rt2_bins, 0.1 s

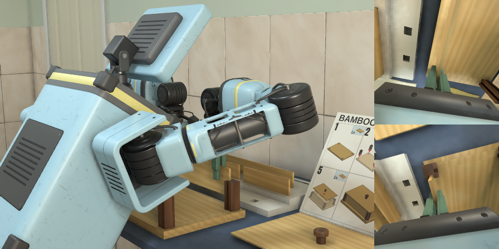R 384 -109 107, 0 -1 -100, -100 -1 0, 6. L 381 112 106, 0 -1 -100, -100 -1 0, 6. Base. Camera -514 -1274 503, 56 81 -17, 82 -57 -2

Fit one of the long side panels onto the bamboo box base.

0 128 128 123 128 128 128 254 128 128 123 128 128 128 255 128 128 128
